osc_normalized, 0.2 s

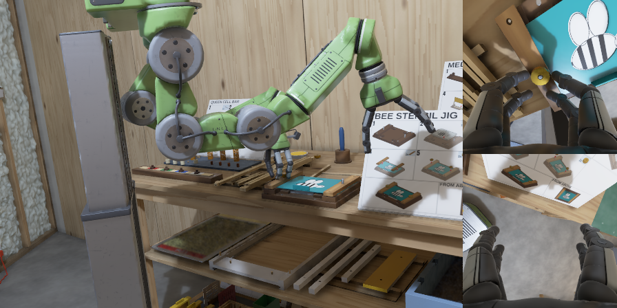R 580 -197 246, 34 0 -94, 83 -47 30, 126, tips 18 -74 147, 18 74 147, -18 74 147, -18 -74 147. L 410 284 63, 0 0 -100, 19 -98 0, 34, tips 19 26 147, 18 -25 147, -18 -20 145, -18 19 145. Base. Camera 33 -1184 461, 14 97 -20, 98 -17 -10

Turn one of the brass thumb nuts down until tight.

[0.000, 0.000, 0.000, 0.000, 0.000, 0.000, -1.00, 0.000, 0.000, 0.000, 0.000, 0.000, 0.000, 0.000, 0.000, 0.000, 0.000, 0.000, 0.000, 0.000, 0.000, 0.000, 0.000, 0.000, 0.000, 0.41, 0.000, 0.000, 0.000, 0.000, 0.000, 0.000, 0.000, -0.006, 0.005, 0.000, 0.007, 0.005, 0.000, 0.000, 0.000]
